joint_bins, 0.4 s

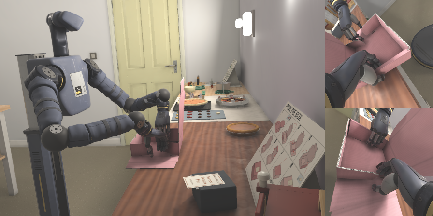R joints 42 46 -57 104 76 -50 -22, 499 -109 829, 4 14 -99, 44 89 15, 41, tips 15 19 124, 21 74 125, 4 75 125, -12 75 121, -28 77 109. L joints 35 27 -37 98 65 -89 -46, 481 109 822, 0 13 -99, -3 99 13, 27, tips 15 -26 124, 21 -68 125, 4 -69 125, -13 -66 122, -28 -67 109. Torso joints 676. Base. Camera 798 -1354 1298, -20 96 -21, 98 19 -7

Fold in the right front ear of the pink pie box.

127 87 123 130 27 121 210 107 128 128 128 128 128 128 128 128 128 128 128 128 128 128 128 128 128 128 129 128 128 128 31 128 127 128 128 129 127 128 128 128 128 128 128 128 129 128 128 128 128 128
